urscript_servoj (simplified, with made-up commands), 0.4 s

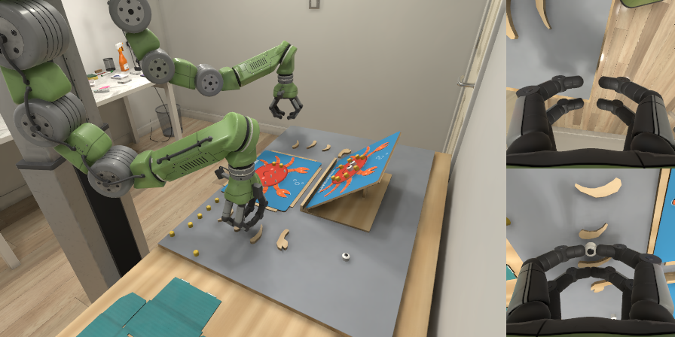R joints -6 -6 30 89 119 148 66, 460 -156 44, 1 -1 -100, 50 86 0, 12, tips 18 -14 130, 18 14 130, -18 6 130, -18 -6 130. L joints 31 14 38 52 131 133 88, 513 456 74, 1 0 -100, -98 21 -1, 19, tips 18 17 131, 18 -17 131, -18 -17 130, -18 17 130. Torso joints 750. Base. Camera 606 -741 580, -17 83 -53, 98 16 -6
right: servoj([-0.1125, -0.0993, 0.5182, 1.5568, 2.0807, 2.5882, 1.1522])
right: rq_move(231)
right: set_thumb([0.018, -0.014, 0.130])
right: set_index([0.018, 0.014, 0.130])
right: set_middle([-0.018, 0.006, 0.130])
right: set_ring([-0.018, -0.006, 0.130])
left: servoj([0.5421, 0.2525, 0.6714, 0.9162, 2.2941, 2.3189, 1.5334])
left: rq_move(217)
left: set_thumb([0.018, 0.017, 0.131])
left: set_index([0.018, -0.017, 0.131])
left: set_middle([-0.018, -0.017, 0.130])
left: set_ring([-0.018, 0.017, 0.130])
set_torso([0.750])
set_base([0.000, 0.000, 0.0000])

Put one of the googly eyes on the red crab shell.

right: servoj([-0.3672, 0.1300, 0.3524, 1.4687, 2.1285, 2.5345, 1.6633])
right: rq_move(255)
right: set_thumb([0.018, -0.008, 0.127])
right: set_index([0.018, 0.006, 0.126])
right: set_middle([-0.018, -0.002, 0.125])
right: set_ring([-0.018, 0.002, 0.125])
left: servoj([0.5429, 0.2518, 0.6721, 0.9167, 2.2945, 2.3196, 1.5324])
left: set_index([0.018, -0.017, 0.130])
left: set_middle([-0.018, -0.018, 0.130])
left: set_ring([-0.018, 0.016, 0.130])
set_base([0.000, 0.000, -0.0001])
